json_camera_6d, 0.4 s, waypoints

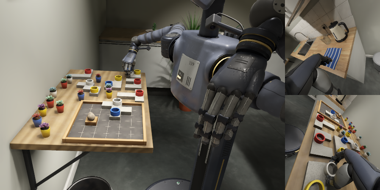R -84 -148 1487, -6 90 43, -42 37 -83, 36, tips 15 22 124, 24 73 125, 6 72 125, -10 40 63, -21 39 57. L 142 51 423, -6 90 43, 68 -28 68, 96, tips 15 12 123, 21 -106 124, 4 -106 125, -13 -107 122, -28 -104 102. Camera 1410, 6 -90 -43
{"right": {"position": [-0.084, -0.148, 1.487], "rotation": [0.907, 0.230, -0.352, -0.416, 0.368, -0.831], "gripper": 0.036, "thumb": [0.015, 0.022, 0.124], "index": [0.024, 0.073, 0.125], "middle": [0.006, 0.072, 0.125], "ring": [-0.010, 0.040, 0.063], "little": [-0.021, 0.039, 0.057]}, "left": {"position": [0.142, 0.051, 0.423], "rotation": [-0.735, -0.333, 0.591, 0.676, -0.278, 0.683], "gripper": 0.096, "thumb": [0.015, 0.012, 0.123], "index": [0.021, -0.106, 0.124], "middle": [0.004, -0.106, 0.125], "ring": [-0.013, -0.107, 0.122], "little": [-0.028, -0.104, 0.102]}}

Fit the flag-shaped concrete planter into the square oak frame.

{"right": {"position": [-0.078, -0.194, 1.441], "rotation": [0.924, 0.216, -0.314, -0.377, 0.383, -0.844], "gripper": 0.021, "thumb": [0.019, 0.059, 0.110], "index": [0.021, 0.053, 0.120], "middle": [0.005, 0.055, 0.119], "ring": [-0.010, 0.040, 0.059], "little": [-0.021, 0.040, 0.053]}, "left": {"position": [0.142, 0.052, 0.423], "rotation": [-0.735, -0.333, 0.591, 0.676, -0.278, 0.683], "gripper": 0.096, "thumb": [0.015, 0.012, 0.123], "index": [0.021, -0.106, 0.124], "middle": [0.004, -0.106, 0.125], "ring": [-0.013, -0.107, 0.122], "little": [-0.028, -0.104, 0.102]}}
